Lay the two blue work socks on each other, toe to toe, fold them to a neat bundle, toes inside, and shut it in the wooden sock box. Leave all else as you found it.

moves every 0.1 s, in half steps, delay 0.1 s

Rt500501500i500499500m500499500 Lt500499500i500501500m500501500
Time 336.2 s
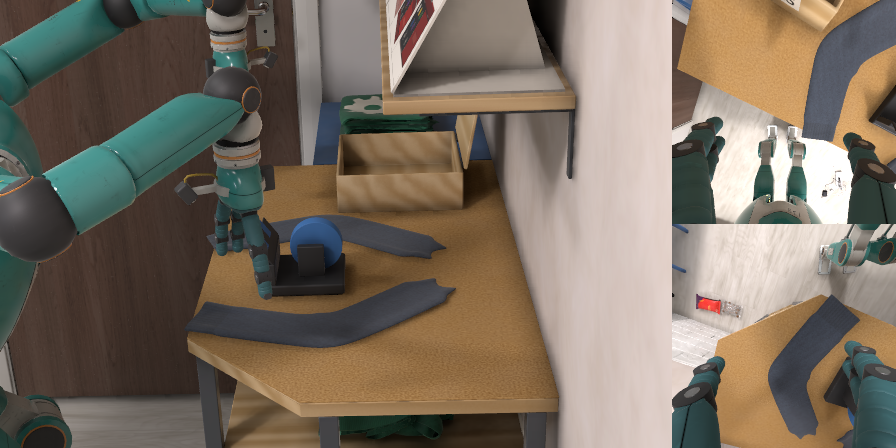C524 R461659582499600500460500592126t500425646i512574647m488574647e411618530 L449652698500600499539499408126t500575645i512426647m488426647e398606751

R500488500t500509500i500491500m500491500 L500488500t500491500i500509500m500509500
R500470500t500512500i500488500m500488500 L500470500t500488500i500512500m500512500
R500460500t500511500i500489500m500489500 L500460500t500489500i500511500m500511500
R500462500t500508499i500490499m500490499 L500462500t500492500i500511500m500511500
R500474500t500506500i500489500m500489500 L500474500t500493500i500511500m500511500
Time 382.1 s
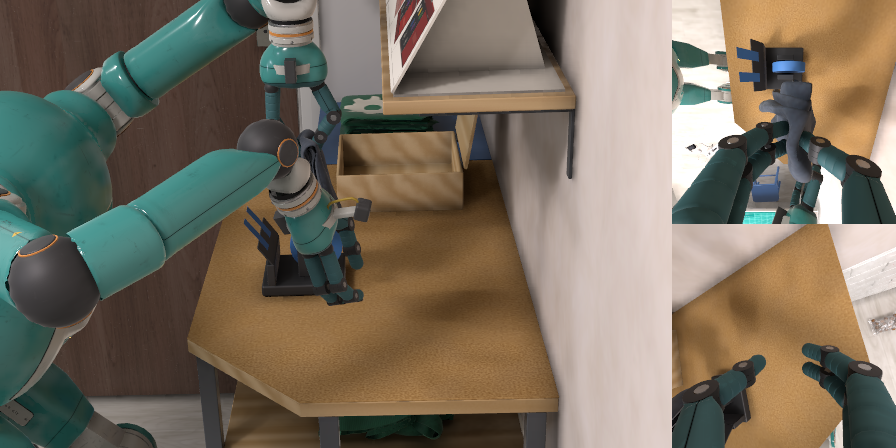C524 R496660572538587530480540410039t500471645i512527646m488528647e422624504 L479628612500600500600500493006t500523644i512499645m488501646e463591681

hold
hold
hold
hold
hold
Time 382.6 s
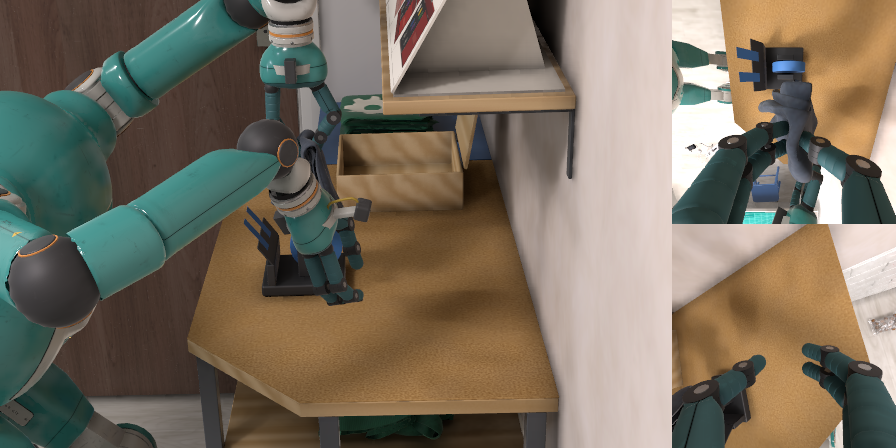C524 R496660572538587530480540410039t500471645i512527646m488528647e422624504 L479628612500600500600500493006t500523644i512499645m488502646e463592680

hold
hold
hold
hold
hold
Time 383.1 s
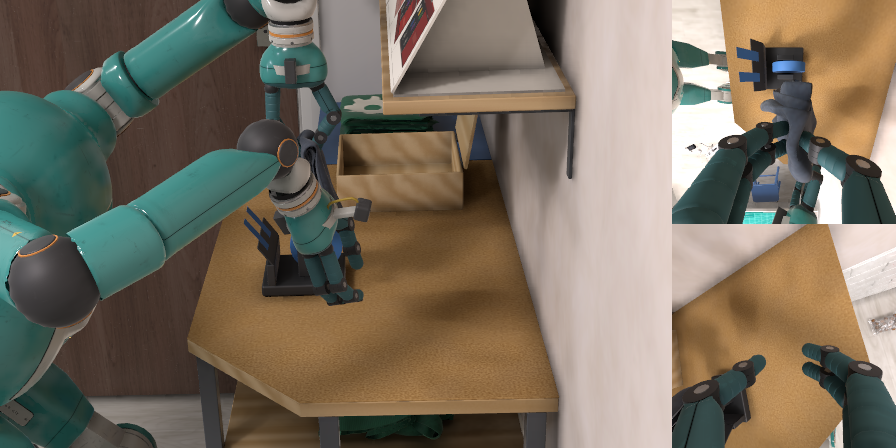C524 R496660572538587530480540410039t500471645i512527646m488528647e422624504 L479628612500600500600500493006t500523644i512499645m488502646e463592680

hold
hold
hold
hold
hold
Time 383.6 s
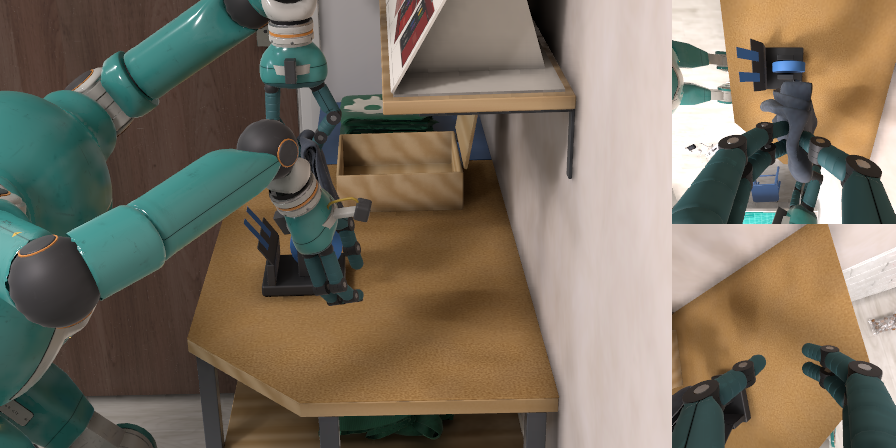C524 R496660572538587530480540410039t500471645i512527646m488528647e422624504 L479628612500600500600500493006t500523644i512499645m488502646e463592680

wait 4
B500502502
B500508508
B500515516
L501500506 B500522524
B500528529
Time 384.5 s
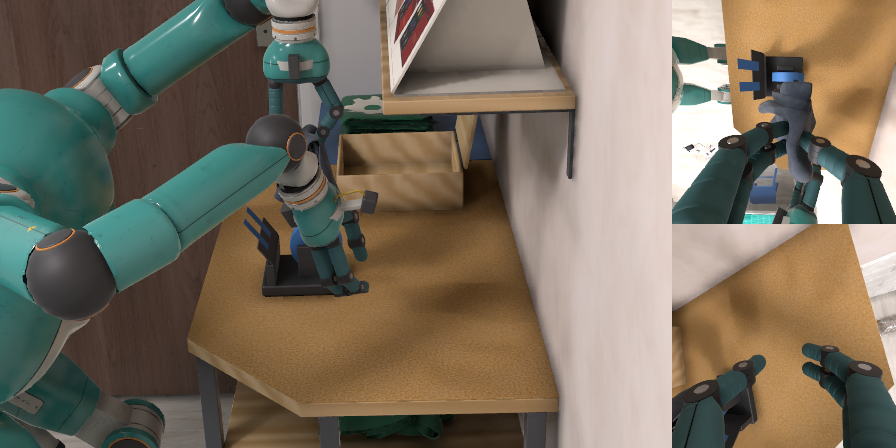C524 R498660581537587532483540410039t500471645i512527646m488528647e425624508 L481628620500600500600500496006t500523644i512499645m488502646e462592686

B500531532
B500530532
B500528529
B500523524
B500516518
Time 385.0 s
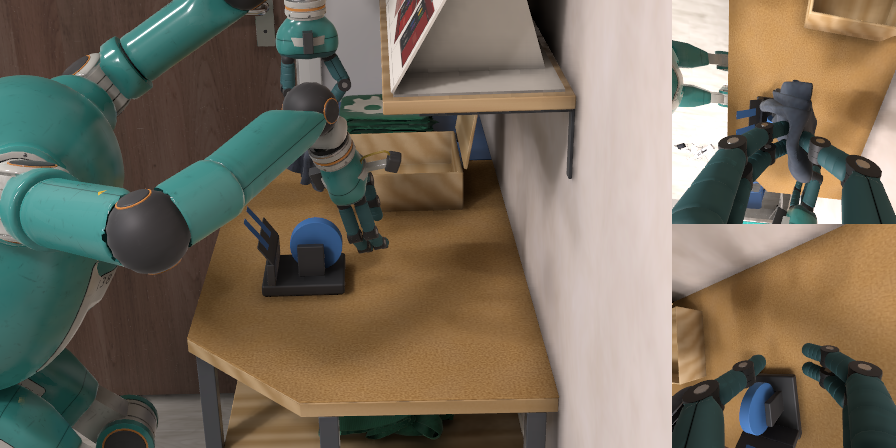C524 R505660616533588535494539408039t500471645i512527646m488528647e443624536 L483628653500600500600500509005t500523644i512499645m488502646e455592717

B500509510
hold
hold
hold
hold
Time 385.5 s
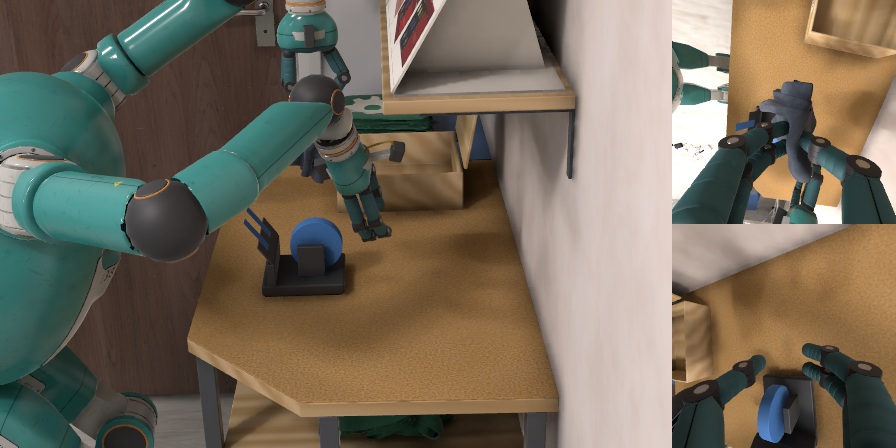C524 R506660620532587536496540408039t500471645i512527646m488528647e445624540 L483628656500600500599500510005t500523644i512499645m488502646e454592721

hold
hold
hold
hold
hold
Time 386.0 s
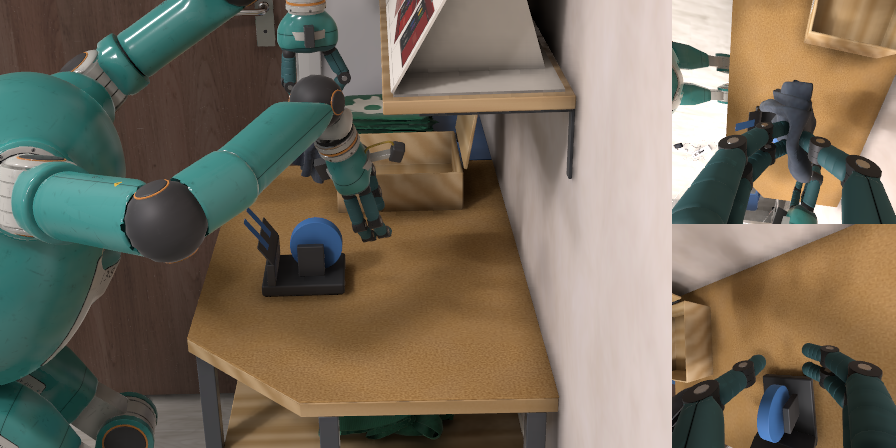C524 R506660620532587536496540408039t500471645i512527646m488528647e445624540 L483628657500600500599500511005t500523644i512499645m488502646e454592721

hold
L498500498501502494500
L496500498501504488500
L494498495500506480500
L495498493501508474500
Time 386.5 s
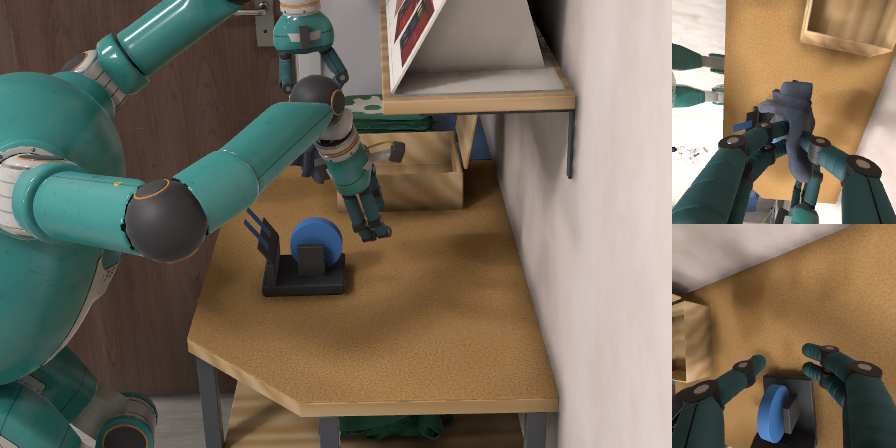C524 R506660620532587536496540408039t500471645i512527646m488528647e445624540 L482628656509600500599491508005t500523644i512499645m488502646e453590723

L493500493501510470500
L492502495501512468500
L499502510501510472500
L507504531500506478500
L520508558499504486500
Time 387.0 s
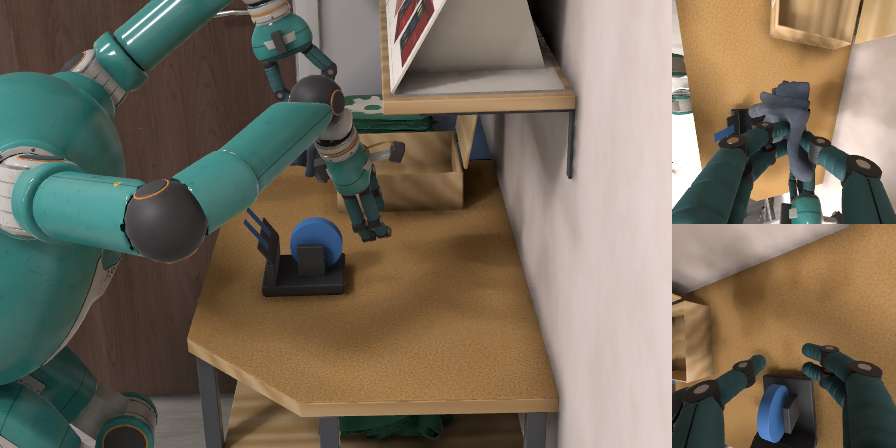C524 R506660620532587536496540408039t500471645i512527646m488528647e445624540 L482628658535594499594465499005t500523644i512499645m488502645e450588730

L530510579
L535512590
L537514596
L536514598e476522576
L534512598
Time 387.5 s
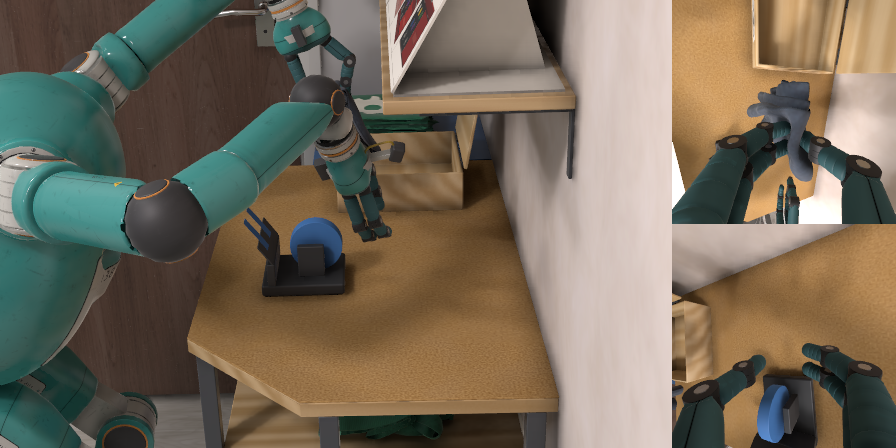C524 R506660620532587536496540408039t500471645i512527646m488528647e445624540 L492632682537593498593463498005t500523644i512499645m488502645e446594751

L536512598502500498500
L537514596
L537514596500500500500
L537514596
L533516592
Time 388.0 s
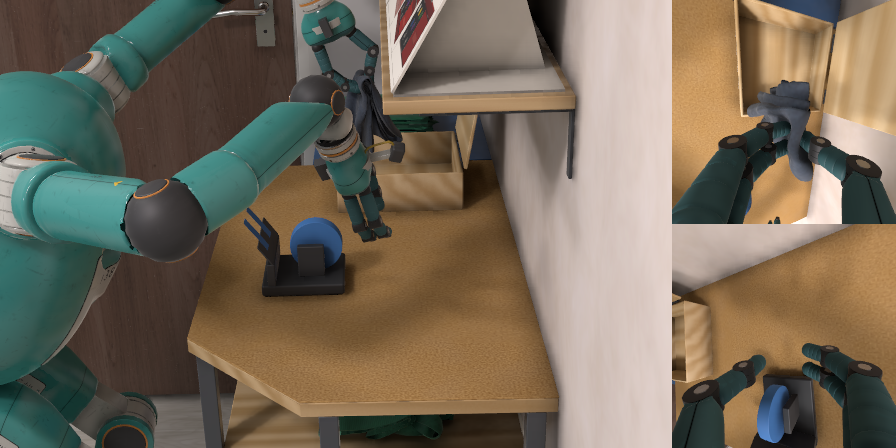C524 R506660620532587536496540408039t500471645i512527646m488528647e445624540 L501635707537593499593463498005t500523644i512499644m488502645e440600765

L530522583e472518535
L522538562e477516528
L512554539
L504566519
L502574504
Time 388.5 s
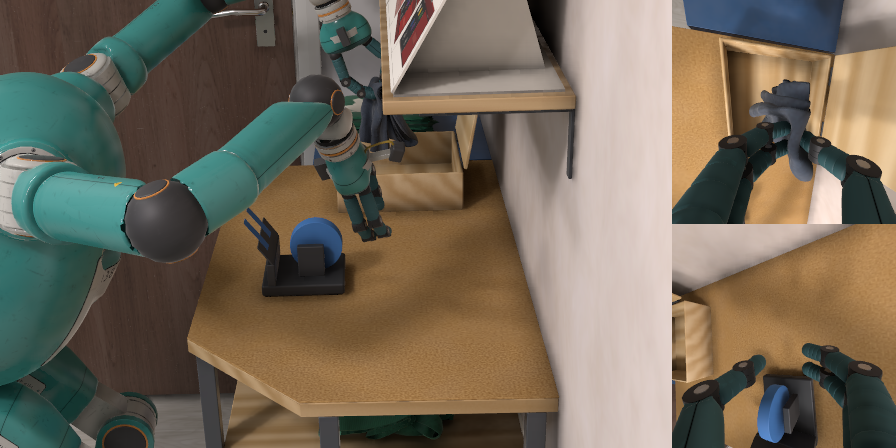C524 R506660620532587536496540408039t500471645i512527646m488528647e445624540 L507648724537593499593463498005t500524644i512499644m488502645e433608775

L508574499502500502500
L518570500502500504500
L532562499499500506500
L542552498499500508500
L549546497501500510500
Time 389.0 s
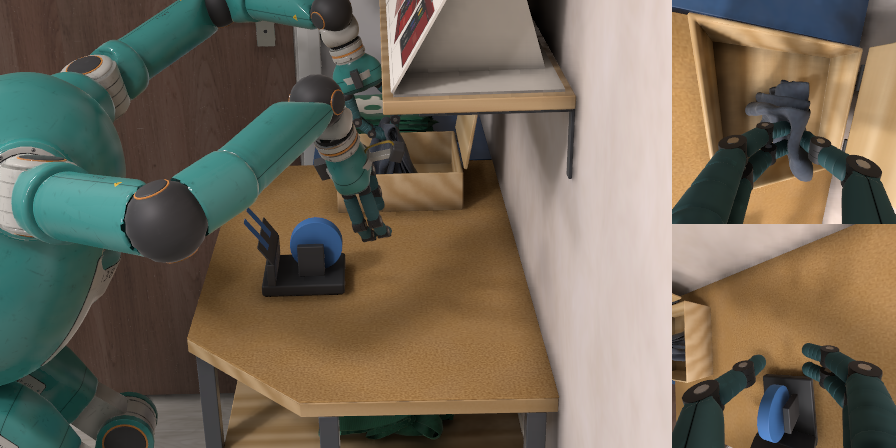C524 R506660620532587536496539408039t500471645i512527646m488528647e445624540 L513666724533595499595467498005t500524644i512499644m488502645e439614773

L551540497501500510500e542514464
L546536499501500508500e538510464
L544532498501500508500
L540530498499500510500
L536526500499500508500
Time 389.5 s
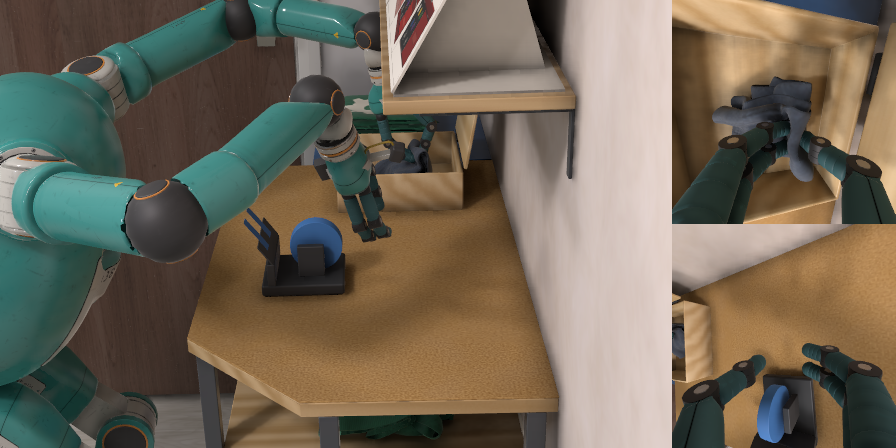C524 R506660620532587536496539408039t500471645i512527646m488528647e445624540 L525675723524597499597476497005t500523644i512499645m488502645e448618765

L526520499501500506500
L516514500502500504500
L508506499
hold
L500500500
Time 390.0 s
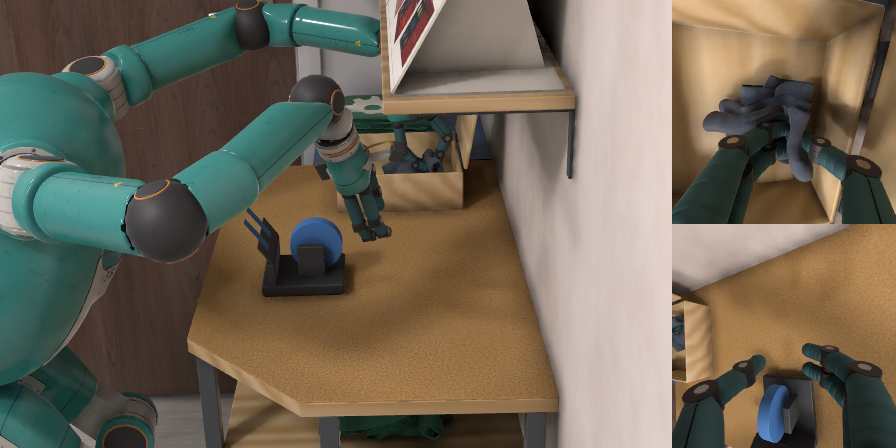C524 R506660620532587536496539408039t500471645i512527646m488528647e445624540 L530679723519598500598481497005t500523644i512499645m488502645e454621758

hold
hold
R505500509500498496500
R512498519499494490500 L500498500t500476490i500514492m500514491
R523496534498488482500 L502496500t500489497i500495499m500494498
R531494547498484476500 L502496500t500502501i500478502m500475501
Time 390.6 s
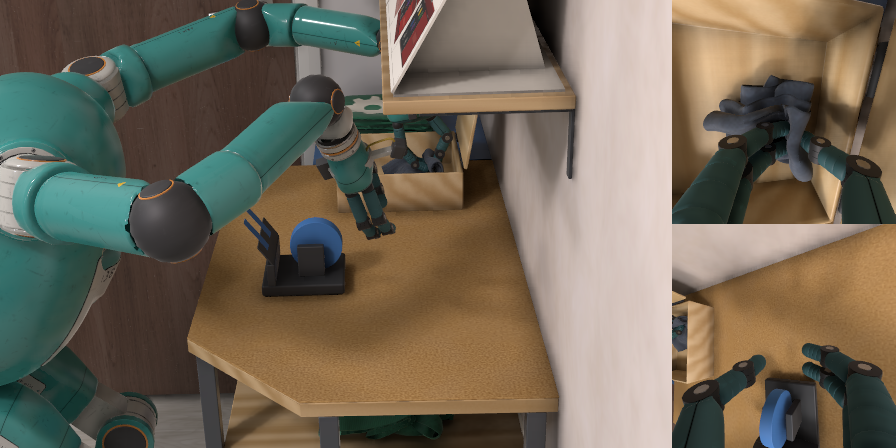C524 R509660625537585537503539408039t500471645i512527646m488528647e447625542 L530678723519598500598481497007t500523644i512498645m488500645e454621758

R537494554499484472500 L500496500t500506502i500475502
R539494556499484470500 L500494500t500509502i500475501m500474501
R539494556499482468500 L498492500t500506501i500481500m500486500
R539494556497482468500 L494490499498500498500t500502500i500489500m500494500
R539494556497482470500 L486478501499500490500i500500501
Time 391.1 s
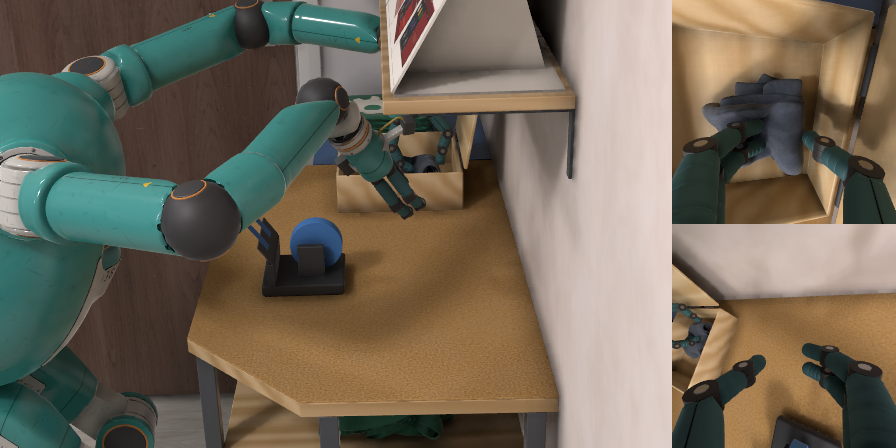C524 R519658638551574543526534410039t500471645i512527646m488528647e454627548 L530677723520598500598480497042t500529646i512468646m488472646e454620758

R538494558499482470500e525510533 L476466502500500484500t500496499i500504500m500502500
R539494556499482468500 L457458504500500484500t500490498i500509499m500506499
R537494556499482468500 L443456504500500484500t500485496i500511498m500510498
R539498556497482470500 L425464507t500503500i500501500m500499500
R541494556497482470500 L411470509500500502500t500508502i500498501m500496501
